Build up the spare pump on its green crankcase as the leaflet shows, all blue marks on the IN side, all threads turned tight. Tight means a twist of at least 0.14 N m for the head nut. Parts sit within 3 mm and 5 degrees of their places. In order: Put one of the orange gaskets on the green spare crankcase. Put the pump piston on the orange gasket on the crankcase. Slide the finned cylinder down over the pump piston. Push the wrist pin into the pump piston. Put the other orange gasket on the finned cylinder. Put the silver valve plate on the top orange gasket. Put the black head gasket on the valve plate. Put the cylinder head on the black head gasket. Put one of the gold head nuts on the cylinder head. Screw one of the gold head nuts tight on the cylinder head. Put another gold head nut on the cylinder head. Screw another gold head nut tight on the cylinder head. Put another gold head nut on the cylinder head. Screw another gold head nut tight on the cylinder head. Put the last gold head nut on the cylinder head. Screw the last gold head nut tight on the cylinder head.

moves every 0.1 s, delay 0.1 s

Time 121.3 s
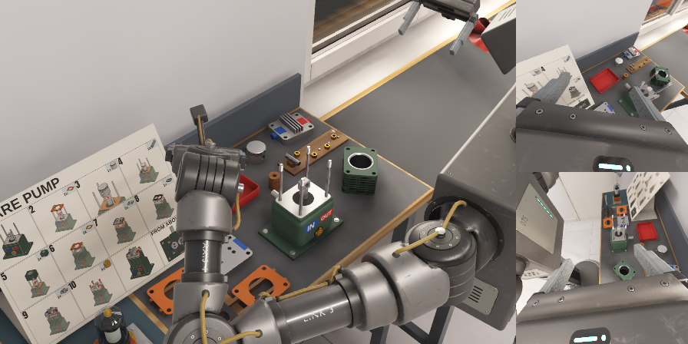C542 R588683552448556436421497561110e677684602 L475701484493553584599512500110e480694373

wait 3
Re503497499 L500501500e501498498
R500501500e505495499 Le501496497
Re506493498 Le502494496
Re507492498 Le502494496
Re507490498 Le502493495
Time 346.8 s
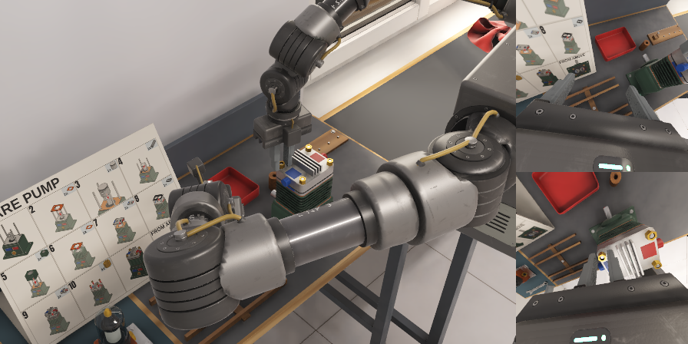C542 R512732508500600500586500551019e557632539 L475735475490575566599500515094e480655373

R501500500500440500500e500498499
R500499500500440500500e500499500
R500500500500440500500e500502501
R500500500500441500500e500502501
R500500500500441500500e500501500
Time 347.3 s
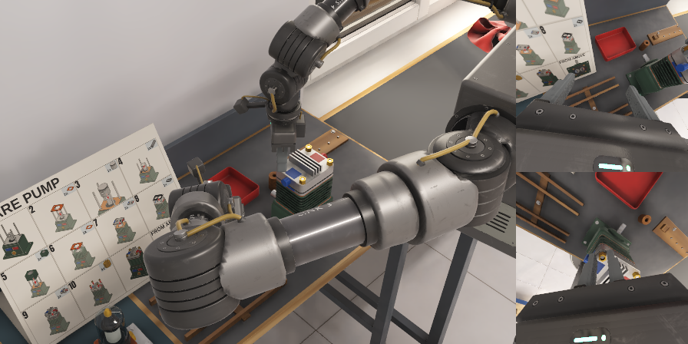C542 R512732508501600500489500599019e557632539 L475735475490575566599500515094e480655373

R500500500500440501500e500500500
R501500500500440500500e501498501
R501499501500440500500e500499500
R500499500500440500500e500499500
R500500500500440500500e500500500
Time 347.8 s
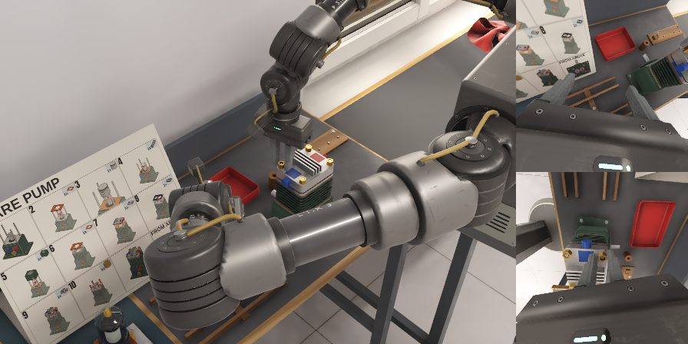C542 R512732508500600500413500549019e557632539 L475735475490575566599500515094e480655373

R500501500500446500500
R500500500500457500500e500497498
R500499500500472500500
hold
R501500501500497500500
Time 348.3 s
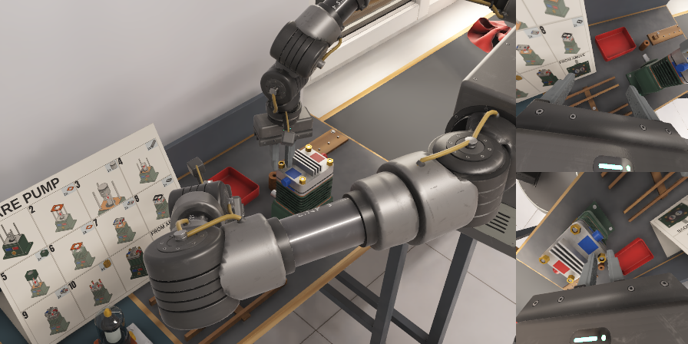C542 R512732508500600500405500468019e557631538 L475735475490575566599500515094e480655373

hold
R500500501500500500490
hold
hold
hold
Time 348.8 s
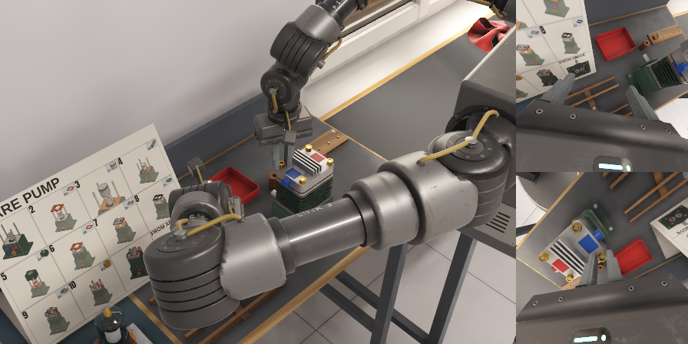C542 R512732508500600500406500467013e557631538 L475735475490575566599500515094e480655373

hold
hold
R500500500500512500500
R500500500500533500500
R500500500500550500500
R500500500500557500500
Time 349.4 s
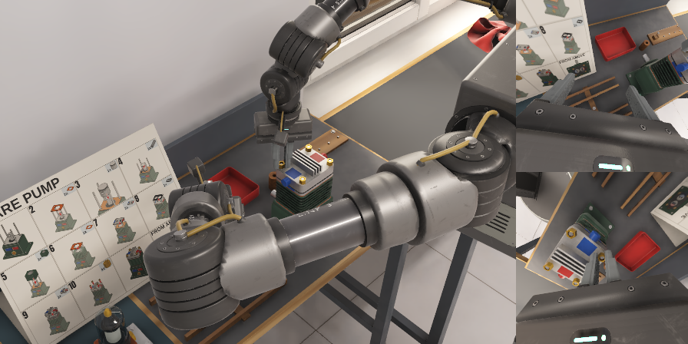C542 R512732508500600500400500496012e557632539 L475735475490575566599500515094e480655373

R500500500500557500500
R501500500500557500500
R501500500500558500500
R501500500500558500500e501506505
R501500499500558501500
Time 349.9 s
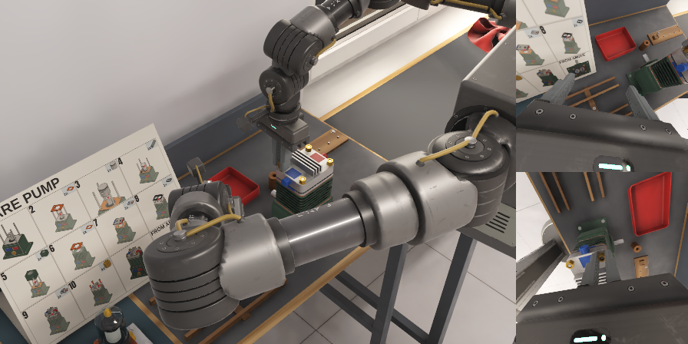C542 R512732508501600500443500582012e557640542 L475735475490575566599500515094e480655373

R501500499500557500500e500500500
R501500499500557500500e500499500
R501500499500557500500e500499500
R501500499500557500500e500499500
R501500499500558500500e500500500
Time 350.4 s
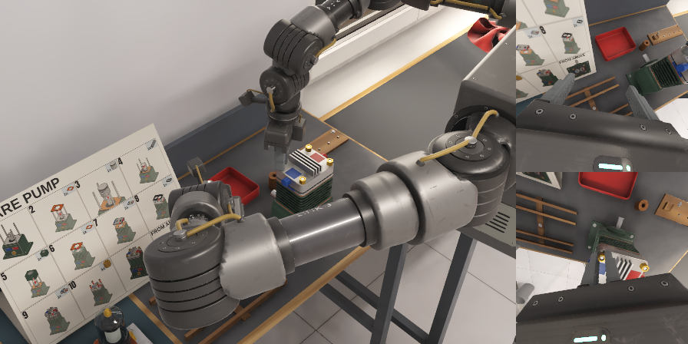C542 R512732508500600500538500592012e557641543 L475735475490575566599500515094e480655373

R501500499500558500500e500500500
R501500499500558500500e500500500
R501500499500558500500e500502501
R501500499500557500500e500499500
R501500499499558500500e500501500
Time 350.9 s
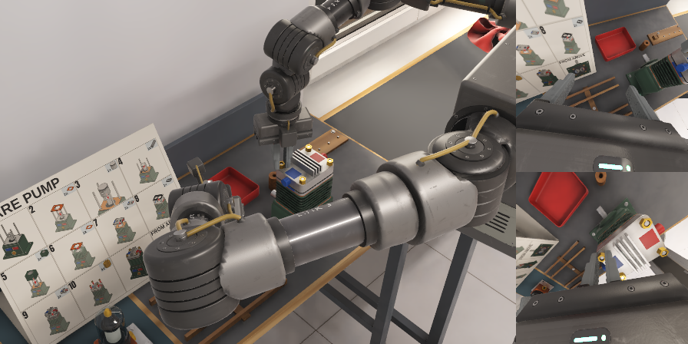C542 R512732508500600500599500516012e557641542 L475735475490575566599500515094e480655373

R500500499499557500500e500500500
R500500499500557500500e500502501
R500500499500557500500e500500500
R500500499500558500500e500496499
R500500499500557500500e500498500
